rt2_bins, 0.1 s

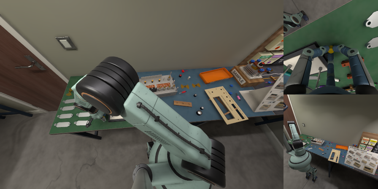R 262 469 28, -1 -1 -100, 81 59 -1, 11, tips 0 -13 146, 12 7 146, -12 6 146. Base. Head -5 60. Camera 35 204 713, 50 -4 -87, -9 -100 0

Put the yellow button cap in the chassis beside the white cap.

0 136 127 137 128 128 116 255 128 128 128 128 128 128 128 128 128 128 128 128 128 128
